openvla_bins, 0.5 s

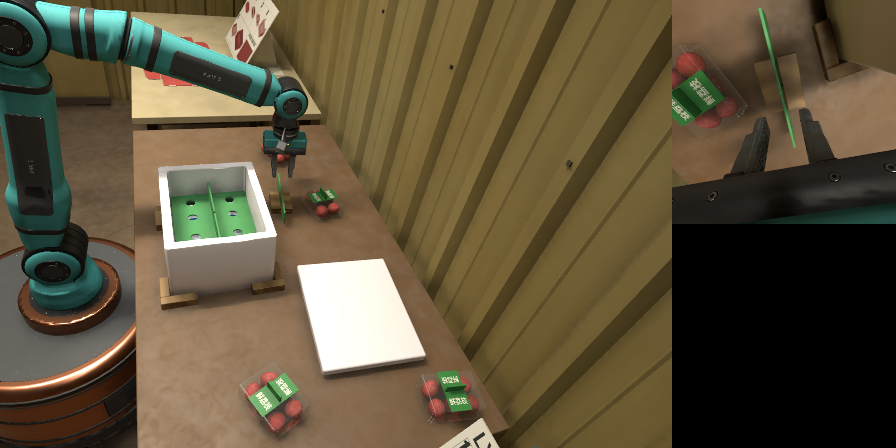R -151 -145 1215, -15 74 65, -97 2 -25, 34. Base. Camera 810, 15 -74 -65

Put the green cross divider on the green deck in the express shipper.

123 153 150 128 128 128 78 128 128 128
